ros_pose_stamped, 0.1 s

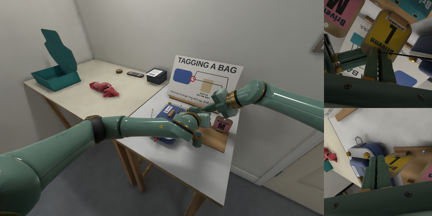R 683 22 80, 17 68 -71, -19 -69 -70, 1. L 650 32 80, 90 -21 -39, 8 94 -33, 4. Base. Head 23 39. Camera 206 34 447, 71 31 -63, 40 -92 0
right_pose: {position: {x: 0.6833, y: 0.0222, z: 0.0804}, orientation: {x: -0.917, y: 0.121, z: -0.040, w: 0.377}}
right_gripper: {position: 0.0012}
left_pose: {position: {x: 0.6502, y: 0.0317, z: 0.0797}, orientation: {x: -0.055, y: 0.832, z: -0.161, w: 0.528}}
left_gripper: {position: 0.0037}
base: {forward: 0.0000, left: 0.0000, turn_left: 0.000}
head: {pan: 0.406, tilt: 0.687}

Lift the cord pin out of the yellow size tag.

right_pose: {position: {x: 0.6833, y: 0.0220, z: 0.0801}, orientation: {x: -0.918, y: 0.120, z: -0.041, w: 0.377}}
right_gripper: {position: 0.0004}
left_pose: {position: {x: 0.6508, y: 0.0316, z: 0.0799}, orientation: {x: -0.058, y: 0.832, z: -0.159, w: 0.529}}
left_gripper: {position: 0.0137}
